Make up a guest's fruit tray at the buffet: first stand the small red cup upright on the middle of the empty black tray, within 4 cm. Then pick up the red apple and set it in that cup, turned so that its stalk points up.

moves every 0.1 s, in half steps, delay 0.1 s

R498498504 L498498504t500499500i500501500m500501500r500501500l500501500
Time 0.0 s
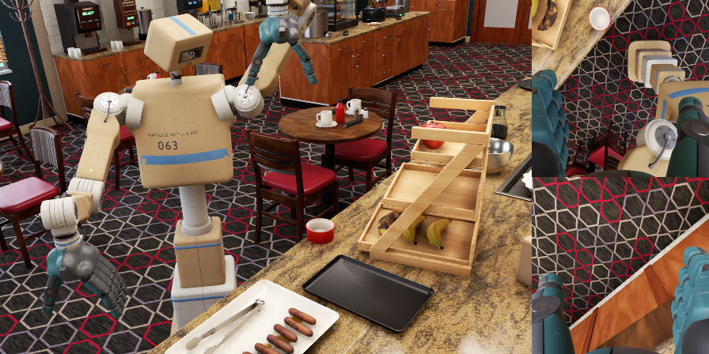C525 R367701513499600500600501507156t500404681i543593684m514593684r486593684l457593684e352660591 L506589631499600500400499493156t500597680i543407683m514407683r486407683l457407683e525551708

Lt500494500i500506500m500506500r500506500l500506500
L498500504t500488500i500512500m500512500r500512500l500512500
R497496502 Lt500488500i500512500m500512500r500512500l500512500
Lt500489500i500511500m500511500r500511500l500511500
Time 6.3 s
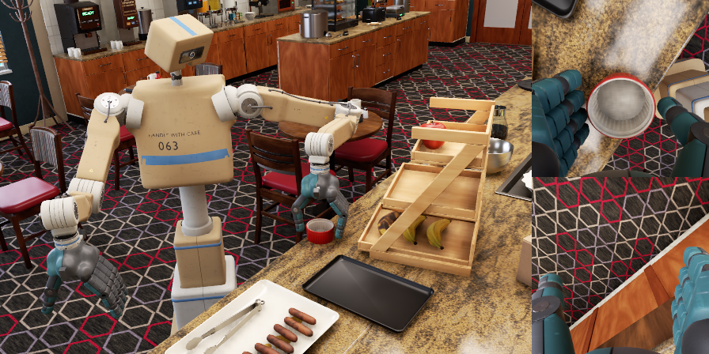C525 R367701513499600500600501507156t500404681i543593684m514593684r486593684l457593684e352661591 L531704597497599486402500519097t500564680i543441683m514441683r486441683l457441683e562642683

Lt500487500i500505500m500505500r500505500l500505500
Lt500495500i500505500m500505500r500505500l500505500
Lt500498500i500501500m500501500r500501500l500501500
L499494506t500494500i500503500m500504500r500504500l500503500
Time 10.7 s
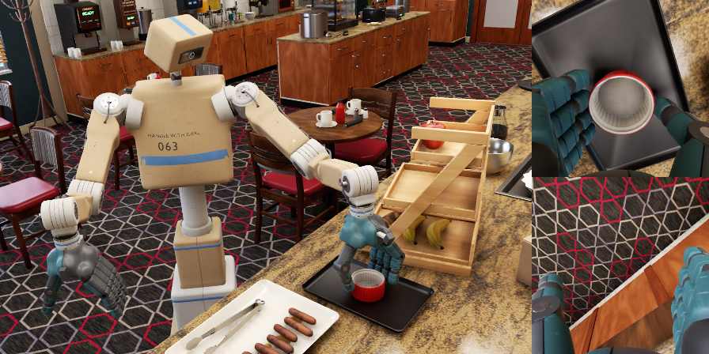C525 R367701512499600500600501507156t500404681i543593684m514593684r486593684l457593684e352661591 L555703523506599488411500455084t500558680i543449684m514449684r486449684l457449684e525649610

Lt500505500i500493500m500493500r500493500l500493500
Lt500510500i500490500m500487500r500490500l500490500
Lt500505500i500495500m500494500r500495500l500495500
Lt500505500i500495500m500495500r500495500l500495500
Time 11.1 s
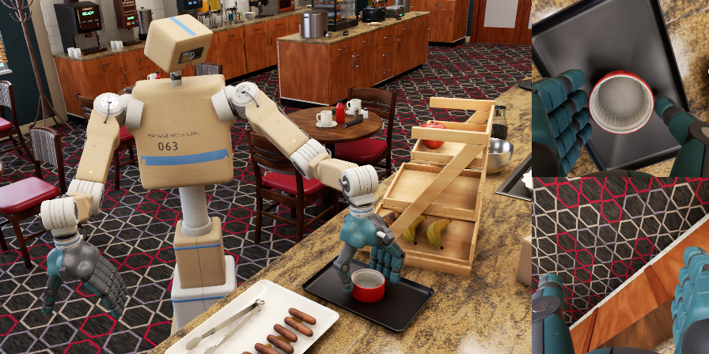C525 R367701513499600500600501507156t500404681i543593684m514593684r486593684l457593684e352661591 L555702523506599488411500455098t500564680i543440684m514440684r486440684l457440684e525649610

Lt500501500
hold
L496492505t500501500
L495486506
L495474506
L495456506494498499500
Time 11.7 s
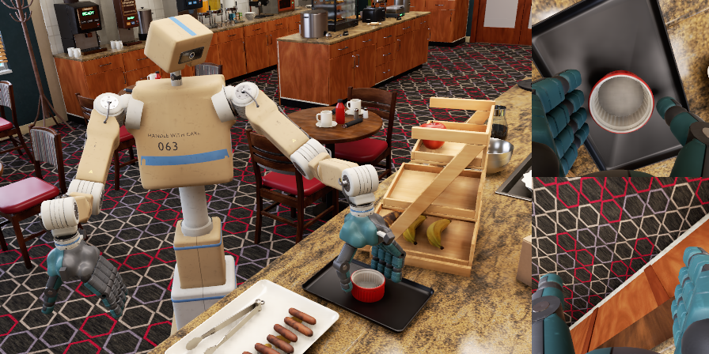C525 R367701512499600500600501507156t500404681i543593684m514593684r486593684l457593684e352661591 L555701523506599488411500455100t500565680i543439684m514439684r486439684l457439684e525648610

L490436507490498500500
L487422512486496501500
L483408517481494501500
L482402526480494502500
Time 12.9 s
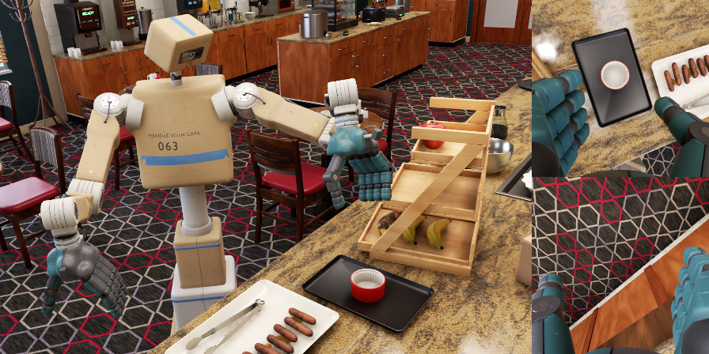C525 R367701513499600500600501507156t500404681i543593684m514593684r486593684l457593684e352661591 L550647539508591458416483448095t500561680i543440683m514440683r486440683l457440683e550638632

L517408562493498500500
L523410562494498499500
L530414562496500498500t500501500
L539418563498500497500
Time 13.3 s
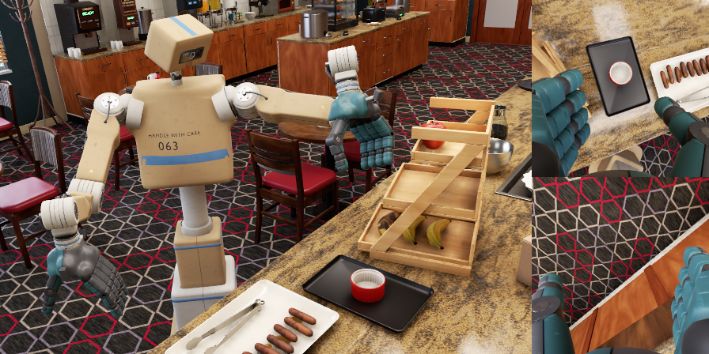C525 R367701513499600500600501507156t500404681i543593684m514593684r486593684l457593684e352661591 L554628552509588453417481447095t500562680i543441683m514441683r486441683l457441683e558623645

L544424564499500496500
L553430563501500494500
L562438561503502493500
L571448557504502492500
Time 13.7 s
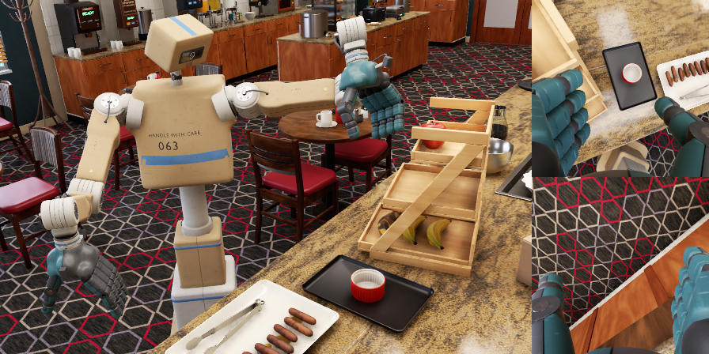C525 R367701513499600500600501507156t500404681i543593684m514593684r486593684l457593684e352661591 L567610566513587453416484448095t500562680i543441683m514441683r486441683l457441683e562605660

L578460553505502489500
L583476543506502488500
L587488535506502488500
L586500527505502489500
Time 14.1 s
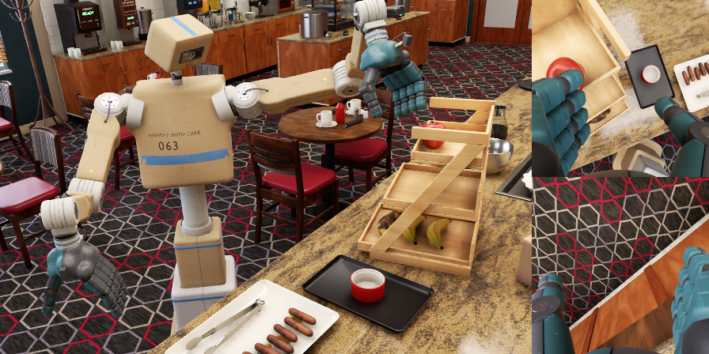C525 R367701513499600500600501507156t500404681i543593684m514593684r486593684l457593684e352661591 L585602576518588456414492449095t500562680i543441683m514441683r486441683l457441683e562600664

L581508520503502490500
L567510514503502490500
L549510509503500493500
L526506506
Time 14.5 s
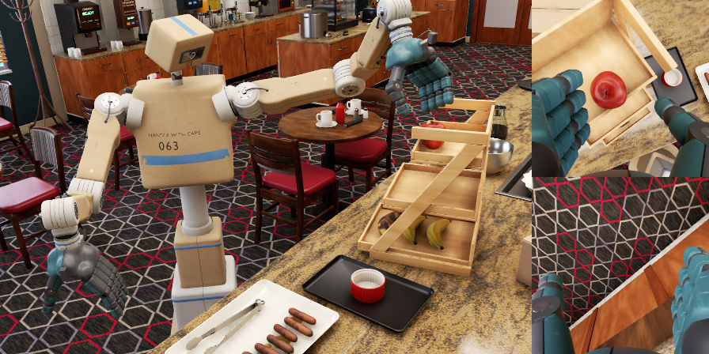C525 R367701513499600500600501507156t500404681i543593684m514593684r486593684l457593684e351661591 L603603579521588457413498452095t500562680i543441683m514441683r486441683l457441683e562601662

L511502505
L501500504500500497500
L498500504500500497500
L496500505
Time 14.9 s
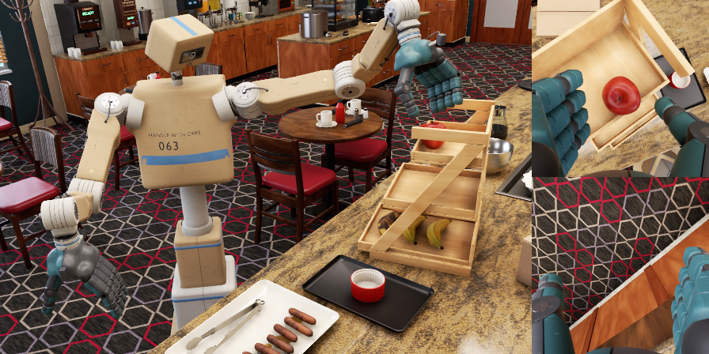C525 R367701513499600500600501507156t500404681i543593684m514593684r486593684l457593684e351661591 L606604579522588458413499451095t500562680i543441683m514441683r486441683l457441683e561601661

hold
L496500505
L496504505
L497510502
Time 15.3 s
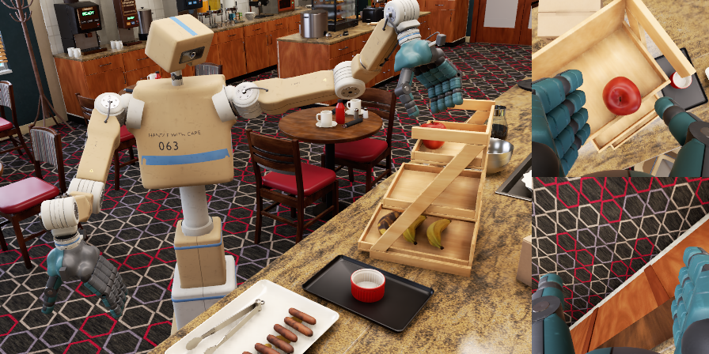C525 R367701513499600500600501507156t500404681i543593684m514593684r486593684l457593684e351661591 L606605579523588458413500451095t500562680i543441683m514441683r486441683l457441683e562601661

L498520501
L499528498
L499534498500500500500
L499536498501502502500
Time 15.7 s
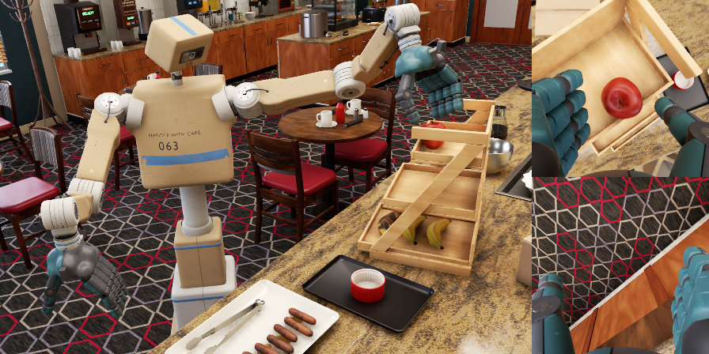C525 R367701513499600500600501507156t500404681i543593684m514593684r486593684l457593684e351661591 L607610577523588458413500451095t500562680i543441683m514441683r486441683l457441683e562603664

L499532498
L499528498
L498520501
L498514504t500496500i500505500m500505500r500505500l500505500
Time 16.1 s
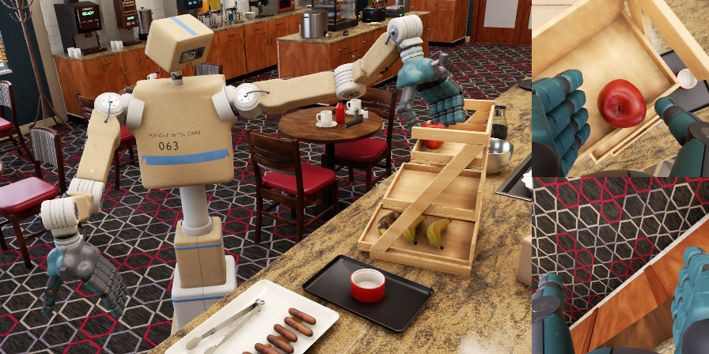C525 R367701513499600500600501507156t500404681i543593684m514593684r486593684l457593684e351661591 L607617576522589459412499452095t500562680i543441683m514441683r486441683l457441683e563604666

L496508505t500490500i500511500m500511500r500511500l500511500
Lt500488500i500513500m500513500r500513500l500513500
Lt500488500i500512500m500512500r500512500l500512500
Lt500488500i500512500m500512500r500512500l500512500
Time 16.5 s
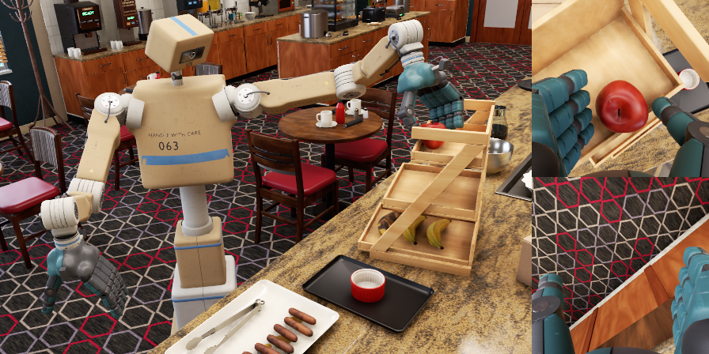C525 R367701513499600500600501507156t500404681i543593684m514593684r486593684l457593684e351661591 L608619575522588459412499452078t500555680i543451683m514451683r486451683l457451683e563604667

Lt500488500i500512500m500512500r500512500l500512500
Lt500497500i500506500m500506500r500500501l500506500
Lt500496499i500499500m500499500r500499500l500499500
L495500506t500490498i500501499m500501499r500500499l500501499
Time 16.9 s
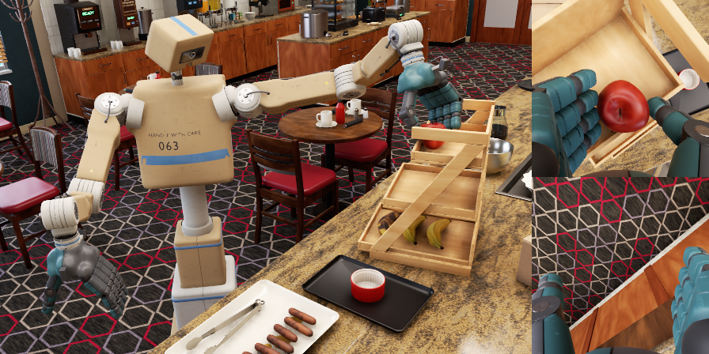C525 R367701513499600500600501507156t500404681i543593684m514593684r486593684l457593684e351661591 L608619575522588459412499452066t500550681i543458684m514459684r486458684l457459684e563604667

Lt500485498i500503499m500503499r500502499l500503499
Lt500487498r500504499
Lt500487498i500506499m500506499r500506499l500506499
Lr500507499
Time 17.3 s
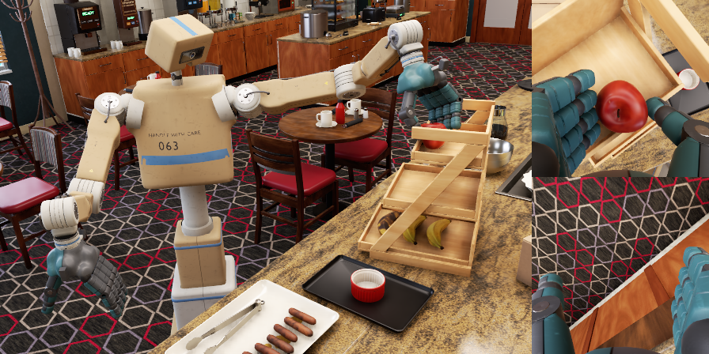C525 R367701513499600500600501507156t500404681i543593684m514593684r486593684l457593684e351661591 L608619575522588459412499452065t500547680i543457683m514457683r486457683l457457683e563604667

hold
hold
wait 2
L493500507
L493502507
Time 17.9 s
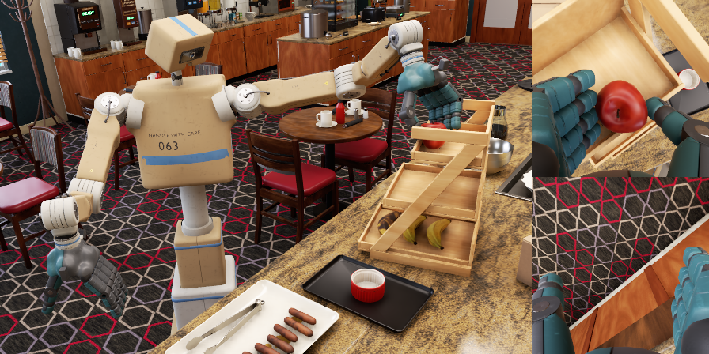C525 R367701513499600500600501507156t500404681i543593684m514593684r486593684l457593684e352661591 L608619575522588459412499452064t500547680i543457683m514457683r486457683l457457683e563605666

hold
hold
L493494507
L493488507
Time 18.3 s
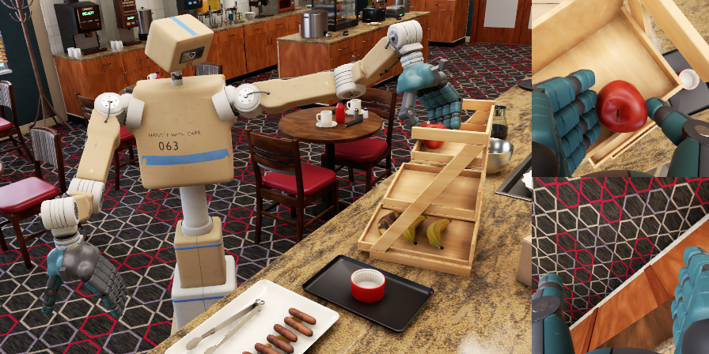C525 R367701513499600500600501507156t500404681i543593684m514593684r486593684l457593684e352661591 L607619575522588459412499452064t500547680i543457683m514457683r486457683l457457683e563604667

L493476507
L490464507
L479454508497502500500t500489499i500506499m500506499r500507499l500506499
L464448509
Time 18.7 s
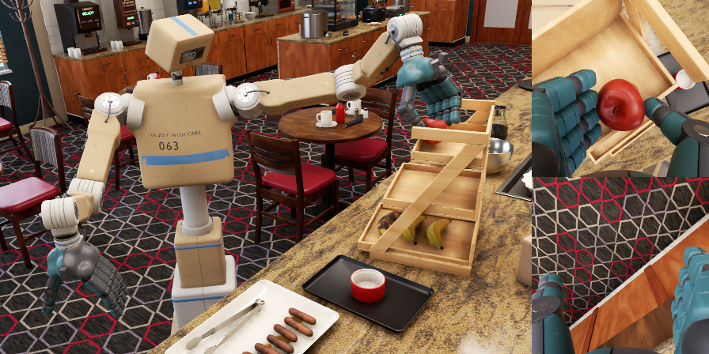C525 R367701513499600500600501507156t500404681i543593684m514593684r486593684l457593684e351661591 L607614575521588459412499452060t500545679i543459683m514459683r486458683l457459683e562604664

L446446507496504498500
L430450502494506499500
L418460493493506500500
L409468484491506501500
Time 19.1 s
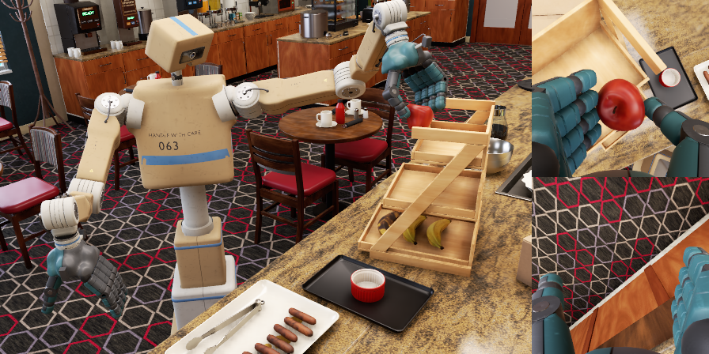C525 R367701513499600500600501507156t500404681i543593684m514593684r486593684l457593684e351661591 L592602574521587454410498456060t500545680i543459683m514459683r486459683l457459683e562601662

L408482472488508501500
L410496461488508501500
L416514452491508501500
L423528445494508502500
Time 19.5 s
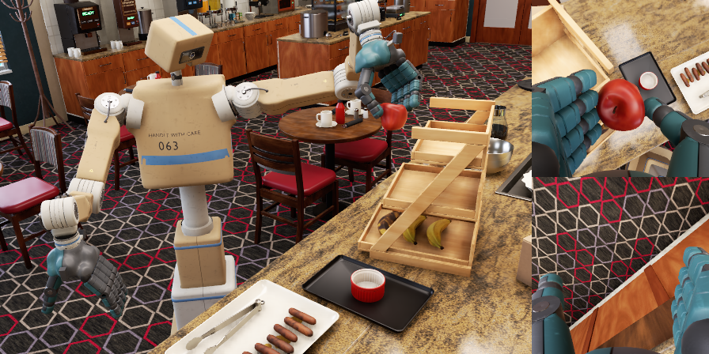C525 R367701513499600500600501507156t500404681i543593684m514593684r486593684l457593684e352661591 L575601566518583448409495460060t500545680i543459683m514459683r486459683l457459683e562603661

L434542439496508501500
L443552438497506500500
L452562441500504500500
L460568445502504499500
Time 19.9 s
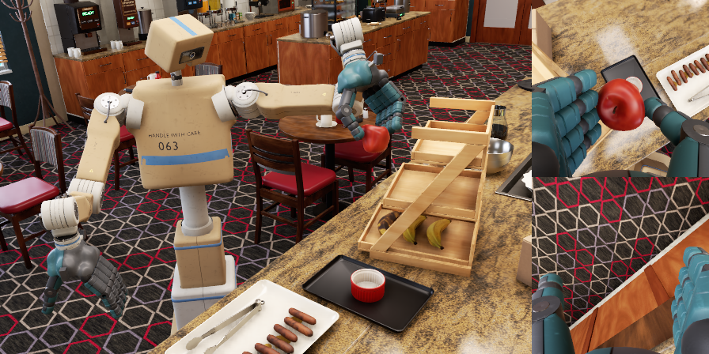C525 R367701512499600500600501507156t500404681i543593684m514593684r486593684l457593684e352661591 L560614550516583446407494464060t500545680i543459683m514459683r486459683l457459683e558617644

L470574448504502499500
L476578450507502500500
L482584454509502499500
L488586459510500497500
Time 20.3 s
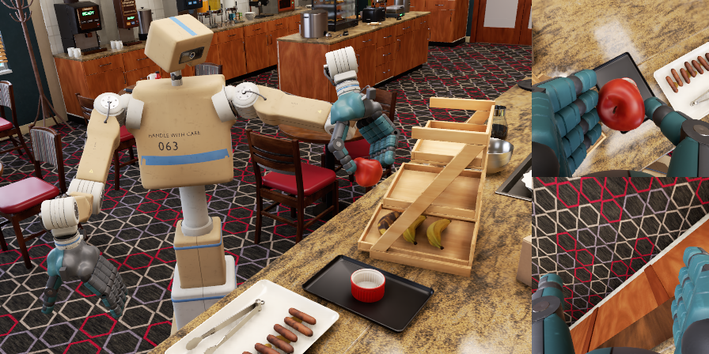C525 R367701513499600500600501507156t500404681i543593684m514593684r486593684l457593684e352661591 L556630540515585449406497466060t500545680i543459683m514459683r486459683l457459683e553627635

L493588466510500497500
L496592474513500498500
L500594480515500497500
L502592486516498498500
